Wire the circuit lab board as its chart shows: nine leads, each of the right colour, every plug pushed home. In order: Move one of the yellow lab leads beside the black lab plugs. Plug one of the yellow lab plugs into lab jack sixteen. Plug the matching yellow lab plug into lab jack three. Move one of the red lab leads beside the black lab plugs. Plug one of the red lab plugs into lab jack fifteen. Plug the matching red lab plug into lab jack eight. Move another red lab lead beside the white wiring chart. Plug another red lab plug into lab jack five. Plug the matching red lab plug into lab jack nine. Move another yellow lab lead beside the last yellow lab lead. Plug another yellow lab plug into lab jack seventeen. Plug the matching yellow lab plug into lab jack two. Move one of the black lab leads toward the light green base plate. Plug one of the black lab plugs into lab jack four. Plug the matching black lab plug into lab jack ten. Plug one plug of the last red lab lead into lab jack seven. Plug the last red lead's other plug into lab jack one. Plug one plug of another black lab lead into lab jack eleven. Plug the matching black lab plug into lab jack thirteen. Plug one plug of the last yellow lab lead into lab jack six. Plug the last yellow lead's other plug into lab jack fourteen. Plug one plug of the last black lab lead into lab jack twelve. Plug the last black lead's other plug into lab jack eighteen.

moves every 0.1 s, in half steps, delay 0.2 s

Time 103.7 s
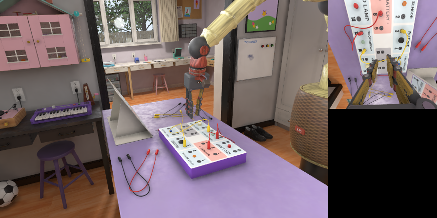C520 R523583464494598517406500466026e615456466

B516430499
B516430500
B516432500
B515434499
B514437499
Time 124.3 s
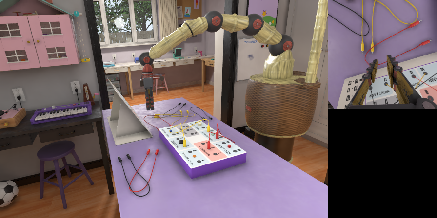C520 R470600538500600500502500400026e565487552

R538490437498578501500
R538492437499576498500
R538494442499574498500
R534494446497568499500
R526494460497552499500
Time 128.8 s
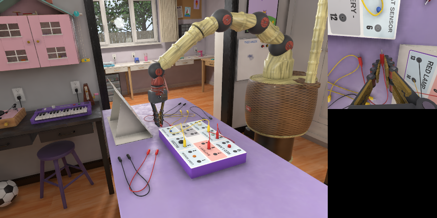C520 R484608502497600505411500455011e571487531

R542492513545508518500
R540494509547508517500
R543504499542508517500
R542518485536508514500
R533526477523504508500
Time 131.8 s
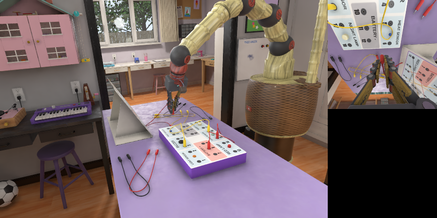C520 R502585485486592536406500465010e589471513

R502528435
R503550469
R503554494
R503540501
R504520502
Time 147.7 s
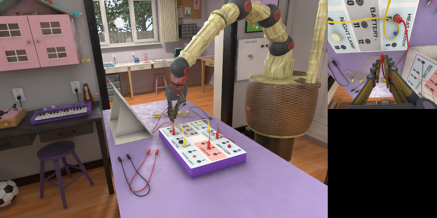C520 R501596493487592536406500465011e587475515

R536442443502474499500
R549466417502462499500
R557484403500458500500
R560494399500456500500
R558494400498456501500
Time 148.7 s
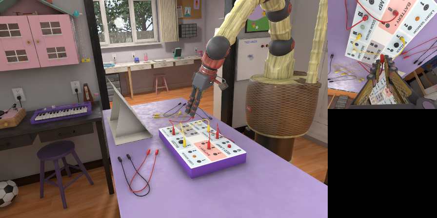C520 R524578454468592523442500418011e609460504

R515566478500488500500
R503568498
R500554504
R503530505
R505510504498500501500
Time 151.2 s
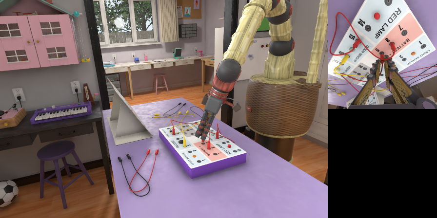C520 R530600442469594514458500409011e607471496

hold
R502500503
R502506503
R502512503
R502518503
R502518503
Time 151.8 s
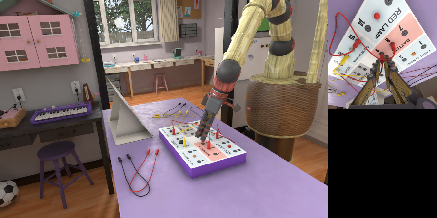C520 R530600442469594514458499409011e607471496

R502522503499500498500
R500524504500500496500
R499524507499500494500
R499522507499500494500
R501514506500500500500
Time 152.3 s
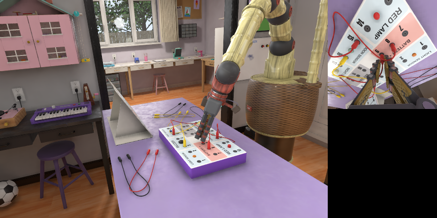C520 R530602442470595513458500409011e606473495

R505506504503500505500
R505504501503500505500
hold
hold
R505506504499500505500
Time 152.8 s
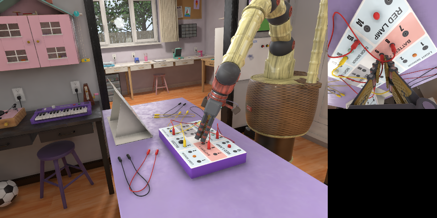C520 R530602442469594514458500409010e606473495

R506506503499500510500
R508512502501500511500
R510516501505500509500
R506520503501500502500
R501520506495500491500
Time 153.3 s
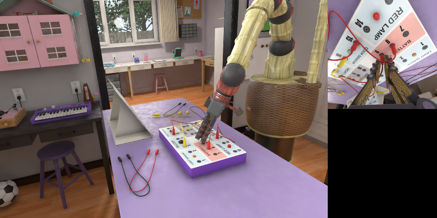C520 R530602442463592515459498409010e608473495

R498514508493500483500
R496514509493500483500
R495514507495500487500
R497512506497500490500
R500506504502500503500
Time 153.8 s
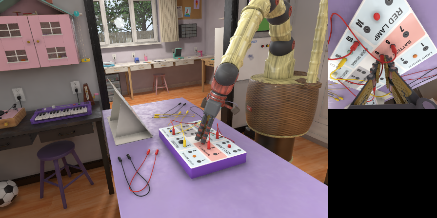C520 R530603442472595511458498409010e606473496

R505500501505500513500
R505498501504500511500
hold
hold
R502498503500500500511
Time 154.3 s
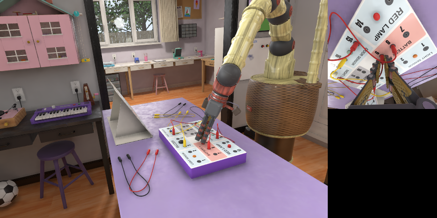C520 R530603442468594513459498409010e606473495

hold
hold
hold
Re493502492
hold
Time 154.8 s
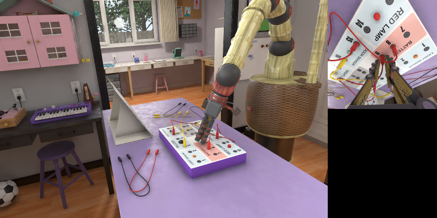C520 R530604442469594513459498409018e606473495

R504492502
R509472500
R516446496499500498505
R518422495495500491500
R515416498492500482500
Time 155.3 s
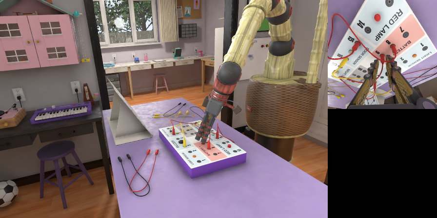C520 R531600441468594512459498409021e607471496

R507426501493500479500
R502446503493500479500
R501472502
hold
hold
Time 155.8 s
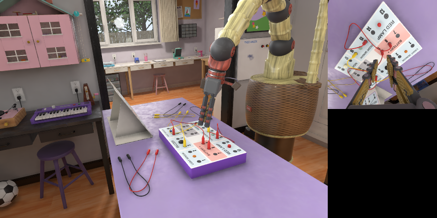C520 R533583441483598506458498409026e608461502

R504496502
hold
R502496503499500498500
R503496517499490498488
R504496544499470498500
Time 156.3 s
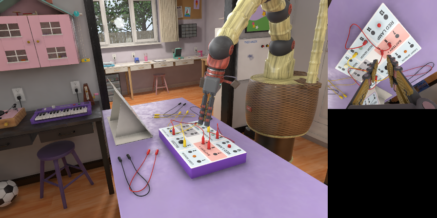C520 R534583441483598506458499409027e608460502

R509494576499450498500
R509492601500434496500
R510494614501426495500
R509498617501422495500
R511500616504420495500
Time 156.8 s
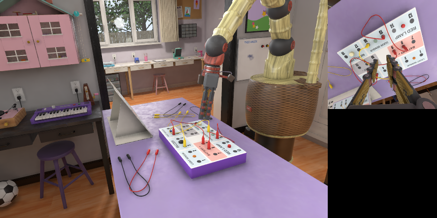C520 R535583458485599499498498400022e609452512

R510498614504420495500
R512496615506422494500
R511496616507422496500
R511496616508420498500
R512498618508420498500
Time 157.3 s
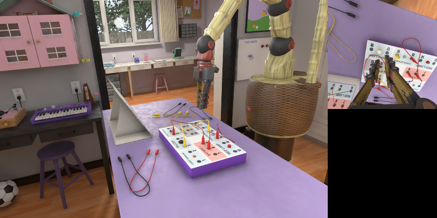C520 R537583488493599492565499424015e610444531

R511496616508420498500
R511498616508420498500
R509498617509420500500
R510498619509420500500
R510502614508422502500
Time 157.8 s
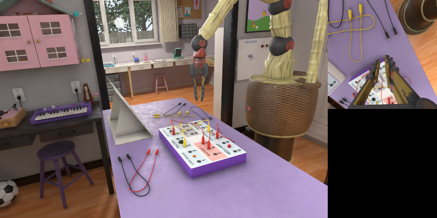C520 R539583519500600494599500489014e610440545

R509518610508426502500
R508542587506442503500
R505570553505466501500
R501576522504484500500
R500564504503494501500
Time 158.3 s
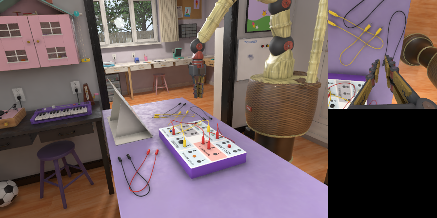C520 R541590546500600498587501549015e610440556

R503538501
R503512501
hold
hold
R501498502
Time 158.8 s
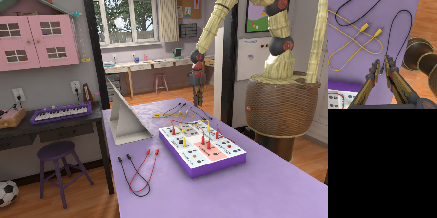C520 R541602547500600500585500552014e602447556

hold
hold
R503498501
hold
hold
R504496502
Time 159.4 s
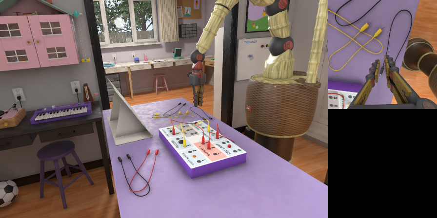C520 R541602547500600500585500552014e602447555

hold
R501498502500502500500
R498502501500516500500
R497508502500532500500
R497512502500544500500
R495512503498550501500
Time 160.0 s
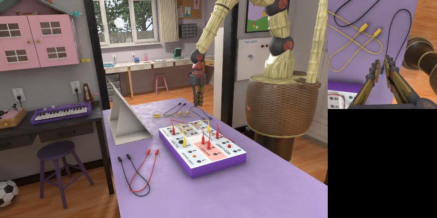C520 R541602547500600500588500548015e601447555

R495512503498554501500
R495514503500554500500
R495514503500554500500
R494512501498554501500
R494512501498554501500
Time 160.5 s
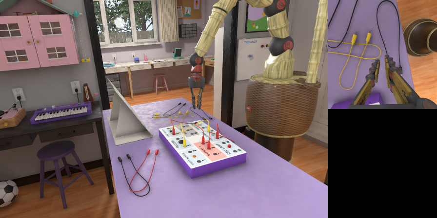C520 R540606547500600500600500509015e598451555

R495514503500554500500
R495514503500554500500
R495514503500552500500
R497520502498548501500
R498528501498540501500
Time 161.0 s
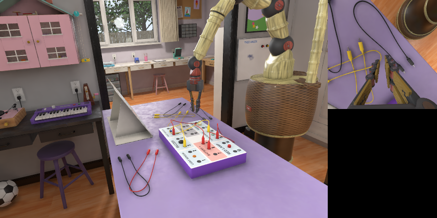C520 R537611547500600500589500455014e595454555

R499530503500524500500
R501528502
R503516501
R503504501498498501486
R502502503
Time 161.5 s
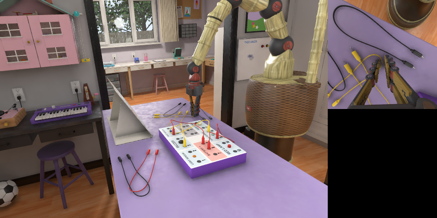C520 R536618547500600500572500431014e590460554

R502504503500500500500
hold
hold
hold
hold
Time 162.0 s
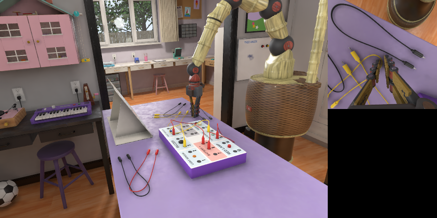C520 R536619547501600500572499431009e589460554

hold
hold
hold
hold
R504502502
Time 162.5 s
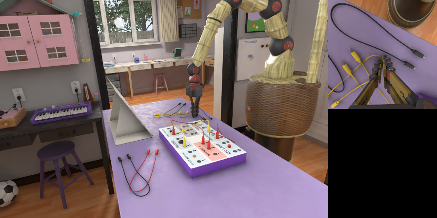C520 R536619547501600500572499431002e589460554

hold
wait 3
R504498502
R502476503
R498446504
R488416507
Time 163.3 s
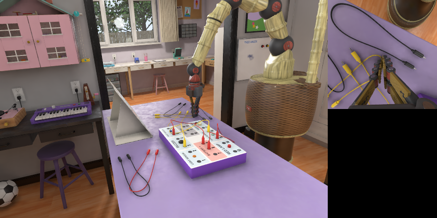C520 R536619547501600500572499431002e589460554

R479402512
R469398518
R461400520
R451404523
R443408525
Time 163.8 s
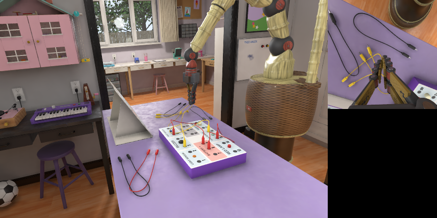C520 R532599549500600499573500431002e598449557

R438412528
R436416529
R442412528
R456406523
R472400516501500502500
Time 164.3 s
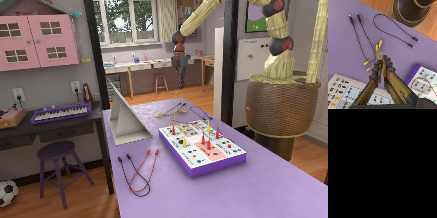C520 R516575556500600499573499431002e600443561

R489398509
R498400504
R501406502
R501424502
R501446502
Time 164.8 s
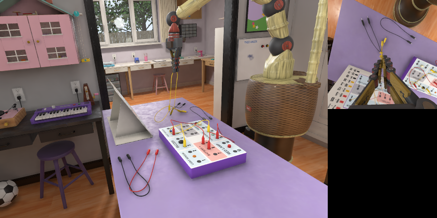C520 R509547559499600500573500431002e606437562

R500470500
hold
hold
R504498502
hold
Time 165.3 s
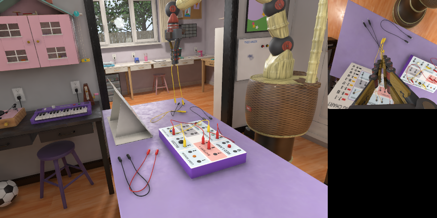C520 R509538559500600500573500431002e609434562

hold
hold
R504496502
hold
hold
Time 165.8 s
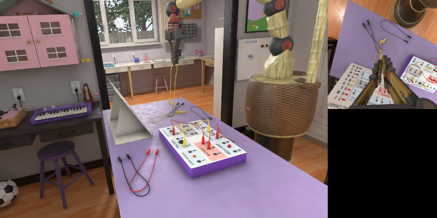C520 R509538559500600500573500431002e609434563

hold
hold
hold
hold
hold
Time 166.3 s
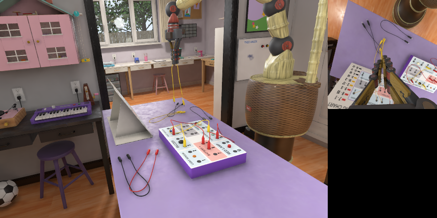C520 R509538559500600500573500431002e609434563

hold
hold
hold
hold
hold
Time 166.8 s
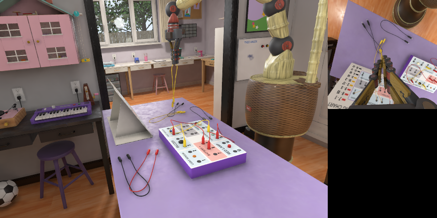C520 R509538559500600500573500431002e609434563

hold
hold
hold
hold
hold
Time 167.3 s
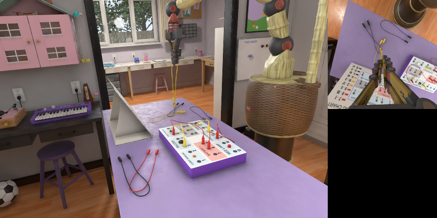C520 R509538559500600500573500431002e609434563

hold
hold
hold
hold
hold
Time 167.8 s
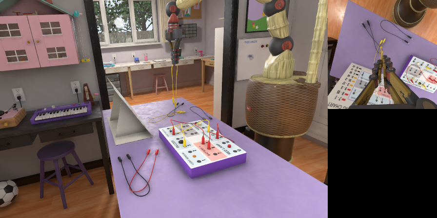C520 R509538559500600500573500431002e609434563

hold
hold
hold
hold
hold
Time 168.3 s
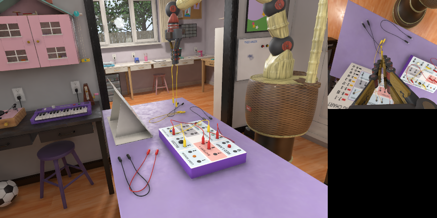C520 R509538559500600500573500431002e609434563

hold
hold
hold
hold
hold
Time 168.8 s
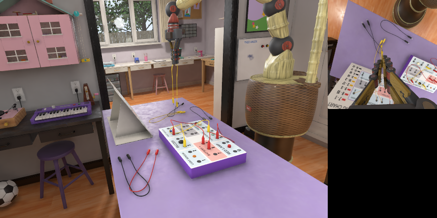C520 R509538559500600500573500431002e609434563

hold
hold
hold
hold
hold
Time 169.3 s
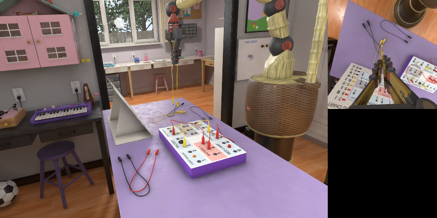C520 R509538559500600500573500431002e609434563

hold
R503482501
R503466501
R504448500
R505442497500502500500
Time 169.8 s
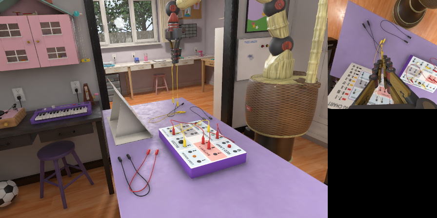C520 R509536559500600500573500431002e609433563

R509442479500506500500
R515450462500510500500
R519452448500512500500
R522450441499514498500
R526450432499518498500
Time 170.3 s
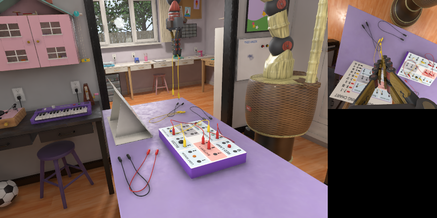C520 R511524555500600500570500428002e614430561

R529456421497520499500
R534466410498522501500
R535478404498524501500
R533488408499524498500
R530500419499522498500
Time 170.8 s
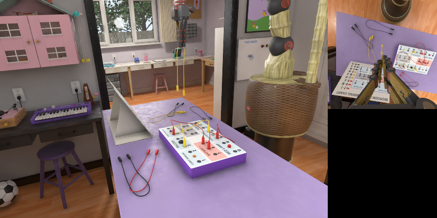C520 R518513535500600500557500417002e620427555

R524522433497518499500
R522546446497514499500
R519560452497512499500
R517566458498512501500
R511564475
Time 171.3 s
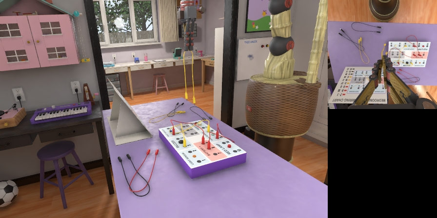C520 R525516513500600500540500408002e622427548

R506564494
R503566505
R501566506
R497562511
R492558518
